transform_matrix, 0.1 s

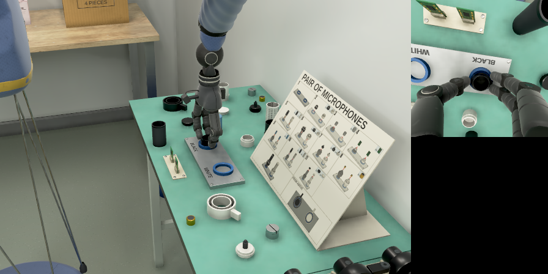R 637 -176 843, -1 2 -100, 0 100 2, 40, tips 0 -31 176, 15 32 178, -15 32 178. Base. Camera 138 -1417 1576, 32 82 -48, 93 -37 0
matrix: -1.000 0.000 -0.014 0.637 0.000 1.000 0.016 -0.176 0.014 0.016 -1.000 0.843; gripper: 0.040; thumb: 0.000 -0.031 0.176; index: 0.015 0.032 0.178; middle: -0.015 0.032 0.178
base: 0.000 0.000 0.000

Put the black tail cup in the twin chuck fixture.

matrix: -1.000 0.000 -0.013 0.638 0.000 1.000 0.015 -0.176 0.013 0.015 -1.000 0.843; gripper: 0.041; thumb: 0.000 -0.032 0.176; index: 0.015 0.031 0.178
